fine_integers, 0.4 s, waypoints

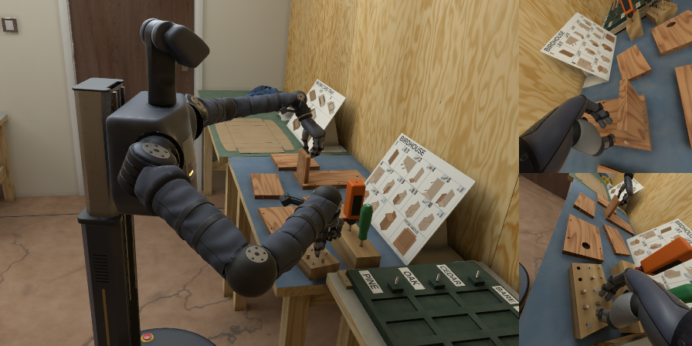R 483 -61 70, 0 0 -100, 25 97 0, 19, tips 15 30 125, 24 64 126, 6 64 125, -10 40 66, -21 39 60. L 499 586 107, 0 0 -100, -71 70 0, 17, tips 15 -31 124, 24 -63 125, 6 -63 125, -10 -40 66, -21 -39 59. Base. Camera 326 -1113 723, -1 92 -39, 100 4 6
48253,-6050,6963,-3951,-31155,-17,1853,1456,3024,12462,2390,6376,12563,621,6377,12514,-986,4020,6585,-2149,3879,5951,49884,58597,10681,12117,-28983,58,1681,1509,-3109,12437,2362,-6282,12542,626,-6298,12483,-968,-4031,6589,-2149,-3918,5927,0,0,0

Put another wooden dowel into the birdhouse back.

48279,-6004,5425,-3954,-31164,-16,1898,1454,2993,12468,2359,6372,12548,594,6409,12515,-995,4048,6515,-2123,3872,5967,49888,58589,10680,12116,-28984,58,1753,1518,-3084,12473,2361,-6289,12541,623,-6235,12494,-971,-4012,6578,-2144,-3925,5890,0,0,-1
